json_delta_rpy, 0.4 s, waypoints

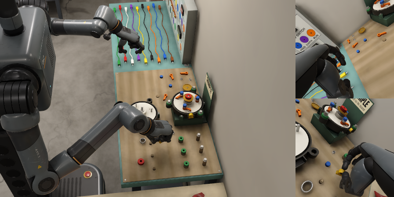R 505 -146 52, 4 -1 -100, 96 29 4, 0, tips 17 36 107, 25 55 109, 6 44 64, -13 42 57. L 424 300 119, 1 0 -100, -100 -1 -1, 21, tips 17 -21 108, 26 -72 109, 6 -44 75, -13 -40 66. Base. Camera 367 -922 1148, 7 67 -74, 99 -10 1

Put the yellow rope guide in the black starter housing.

{"right": {"position": {"x": -28.2, "y": 44.9, "z": 12.3}, "rotation": {"roll": -0.1, "pitch": -3.4, "yaw": 34.7}, "thumb": {"thumb_x": 1.8, "thumb_y": 6.9, "thumb_z": -3.3}, "index": {"index_x": -0.9, "index_y": -6.5, "index_z": -3.7}, "middle": {"middle_x": 0.0, "middle_y": 0.0, "middle_z": 0.4}, "ring": {"ring_x": 0.2, "ring_y": -0.8, "ring_z": 0.4}}, "left": {"position": {"x": 0.1, "y": -0.1, "z": -0.4}, "thumb": {"thumb_x": -0.1, "thumb_y": 0.4, "thumb_z": -0.1}, "index": {"index_x": 0.1, "index_y": 0.2, "index_z": -0.1}, "middle": {"middle_x": 0.0, "middle_y": -0.2, "middle_z": -0.6}, "ring": {"ring_x": -0.2, "ring_y": 0.0, "ring_z": -0.5}}}
